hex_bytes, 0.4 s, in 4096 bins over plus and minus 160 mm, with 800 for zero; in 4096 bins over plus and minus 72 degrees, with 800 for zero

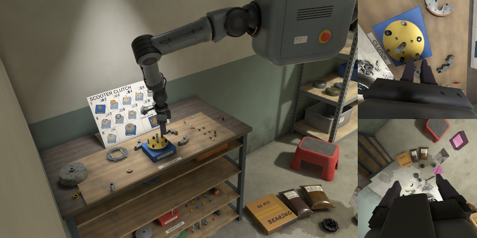R 814 539 1646, 0 100 0, 98 0 21, 94. L -135 786 1233, -1 100 0, -6 0 100, 20. Base. Camera 899, -3 50 86, 100 7 0

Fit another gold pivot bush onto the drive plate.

800800800800800800000431A817CD7FF7F5801BC9800800800
